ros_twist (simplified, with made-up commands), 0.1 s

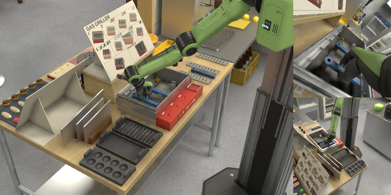R 412 -454 899, 3 7 -100, -93 -37 -5, 17, tips 15 32 124, 24 63 125, 6 63 125, -10 43 56. Base. Camera 1240 763 2008, -46 -66 -60, -82 57 0

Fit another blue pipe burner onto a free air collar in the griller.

twist: {linear: {x: 0.001, y: -0.001, z: -0.014}, angular: {x: 0.01, y: -0.07, z: 0.04}}
gripper: {position: 0.002}
thumb: {thumb_x: 0.000, thumb_y: 0.000, thumb_z: 0.000}
index: {index_x: 0.000, index_y: 0.000, index_z: 0.000}
middle: {middle_x: 0.000, middle_y: 0.000, middle_z: 0.000}
ring: {ring_x: 0.000, ring_y: 0.000, ring_z: 0.000}
cmd_vel: {linear: {x: 0.000, y: 0.000}, angular: {z: 0.00}}
